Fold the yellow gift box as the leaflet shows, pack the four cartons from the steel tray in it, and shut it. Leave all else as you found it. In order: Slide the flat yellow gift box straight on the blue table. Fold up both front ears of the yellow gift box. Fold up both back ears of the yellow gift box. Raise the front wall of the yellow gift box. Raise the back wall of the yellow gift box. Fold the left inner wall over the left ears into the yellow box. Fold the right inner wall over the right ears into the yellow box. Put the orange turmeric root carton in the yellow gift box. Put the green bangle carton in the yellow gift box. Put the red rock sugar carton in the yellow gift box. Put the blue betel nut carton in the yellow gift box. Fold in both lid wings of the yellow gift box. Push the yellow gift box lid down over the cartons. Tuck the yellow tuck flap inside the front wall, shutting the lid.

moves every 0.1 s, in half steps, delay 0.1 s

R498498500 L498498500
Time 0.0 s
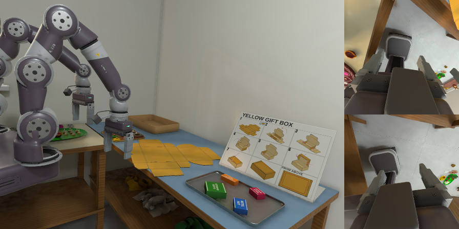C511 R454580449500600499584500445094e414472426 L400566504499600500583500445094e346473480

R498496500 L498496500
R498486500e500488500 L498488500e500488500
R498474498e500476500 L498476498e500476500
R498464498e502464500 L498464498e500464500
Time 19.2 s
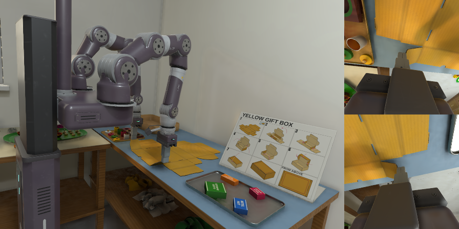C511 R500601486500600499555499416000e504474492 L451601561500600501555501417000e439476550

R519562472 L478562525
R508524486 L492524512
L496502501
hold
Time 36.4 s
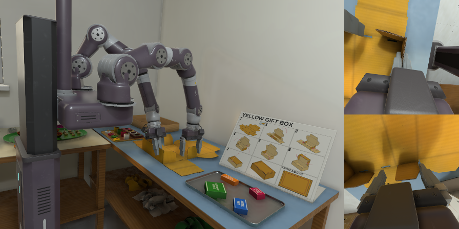C511 R530600524502600502584498554093e505483496 L491602513523591465417500445007e446488525

R450474465
R441474459493498507495
R436484451
R434498452491500508486
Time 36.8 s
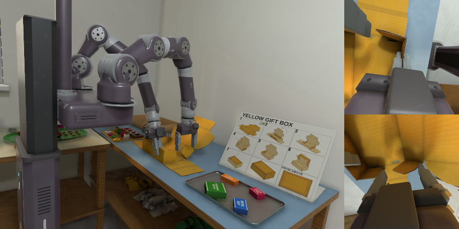C511 R521592518503600503584496555087e500472494 L491602513524591465417501445007e446488525

R440514455
R452524464
R466522472
hold
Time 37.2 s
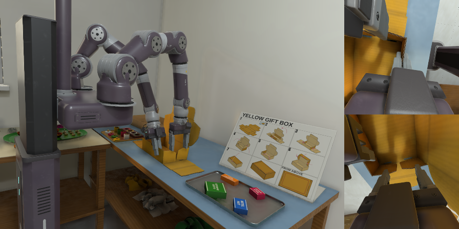C511 R514592514502600502584497554072e498470494 L490602513524591465416501445007e445488525

R475524478495500505500
hold
hold
L500506500498500502515
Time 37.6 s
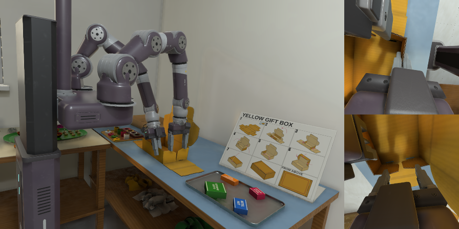C511 R513592513502600502584498555072e498470494 L490602513524591465416501445007e445488525

L500496502
L497478507500500502500
L490460512502500502500
L490460512515496501500
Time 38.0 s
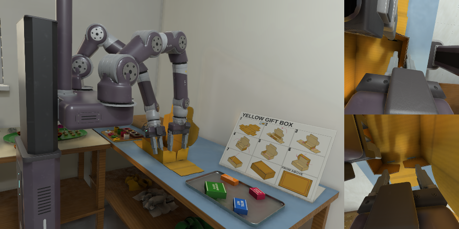C511 R513592512500600500584500555073e497469494 L490598514523591466417501445022e444484525

R488524488 L491470508529492503500
L493478505537490503500
L493476507537488503500
L489466514533490504500
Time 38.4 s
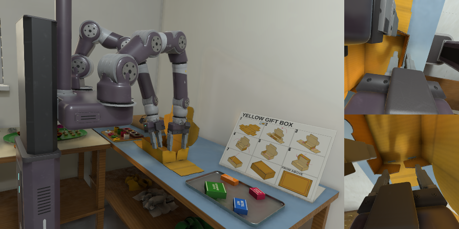C511 R512592512500600500584500555073e498469494 L488592516523597490420513441022e445474518

L481456528527492503497
L464460554518494500500
L449470581512498498497
L441478595511498494500
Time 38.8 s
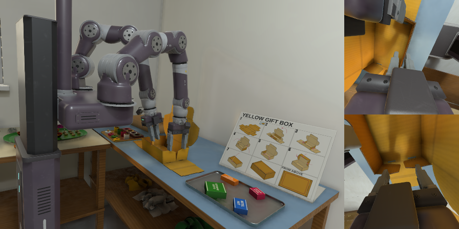C511 R512592512500600500584500555073e498469494 L482584527524597505423522440016e443463520

L443486595513498491497
L456492570513498491500
L472496544509498494500
L479496530507498497500
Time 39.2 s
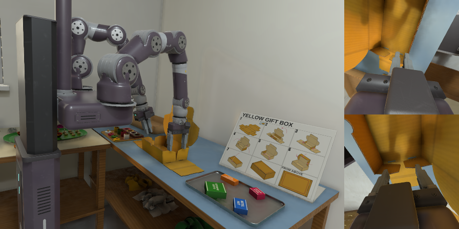C511 R512592512500600500583500555073e498469494 L473582542530595512425531441013e428465524

L481496528507498497500
L483496528507498497500
L481496530507498497500
L480496534509498494497e485498507
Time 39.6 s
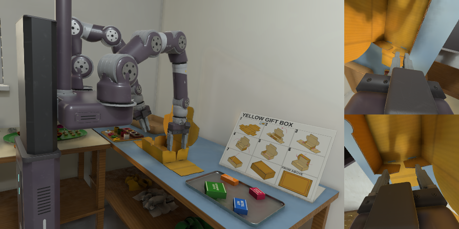C511 R512592512500600500584500555073e498469494 L470581548532593517427536442013e422466524

Re503518507 L474496556516498489500e499492525
Re503518504 L467494584523494483497e506492544
Re500520502 L466498598513470481500e513498557
L474500599498444480500
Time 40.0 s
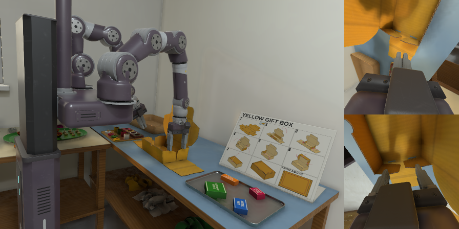C511 R512592512500600500584500555073e498469494 L464580564539587530437549440006e422465532

R491526487 L482502597486428478500
R493526483 L486502594479422476494
R496526480 L489504592477418474500
R496526480 L491508589479418474500
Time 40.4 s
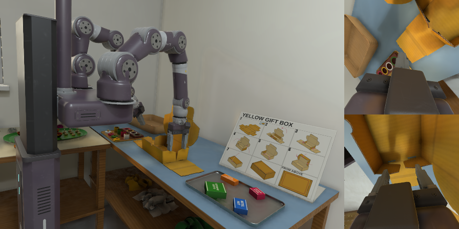C511 R513592512500600500584500555073e498469493 L461581584536585538487545411000e422468541

R496526480e504520501 L495526576478420472500e516532552
R496526480 L497550558475424468500
L498570531478434470500
R493524487 L499576506481450475500
